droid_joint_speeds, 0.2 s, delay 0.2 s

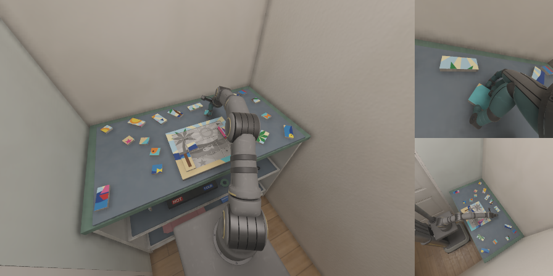R joints 28 51 11 60 8 38 13, 659 -171 14, 9 40 -91, 83 -53 -15, 30, tips 13 10 91, 13 69 92, 5 36 62. Torso joints 472. Base. Camera 12 126 583, 61 -28 -74, -41 -91 0

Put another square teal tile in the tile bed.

[0.00, 0.00, 0.00, 0.00, 0.00, 0.00, 0.00, 0.71, 0.000, 0.006, 0.000, -0.002, 0.003, -0.005, 0.000, 0.000, 0.000, 0.000, 0.000, 0.000, 0.00]
